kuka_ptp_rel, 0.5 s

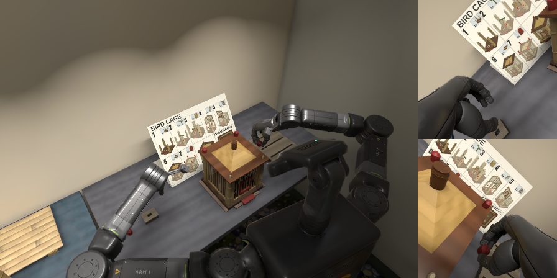R joints 101 54 -85 115 71 -71 46, 500 -178 194, 0 0 -100, 95 30 0, 13, tips 15 31 124, 23 59 125, 6 59 125, -10 43 56, -22 42 51. L joints 93 69 -82 120 65 -72 52, 479 281 157, 0 0 -100, -100 5 0, 27, tips 15 -26 124, 23 -67 125, 6 -68 126, -10 -40 66, -21 -39 59. Torso joints 244. Base. Camera -188 357 1013, 67 -29 -68, -42 -91 -2

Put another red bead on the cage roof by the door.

R: PTP_REL {A1 7.89, A2 -5.30, A3 1.42, A4 10.49, A5 1.01, A6 -17.02, A7 27.29}
R: GRIP(0.2)
L: PTP_REL {A1 -7.14, A2 15.34, A3 -1.74, A4 -0.57, A5 -2.87, A6 10.59, A7 -3.38}
L: GRIP(26.6)
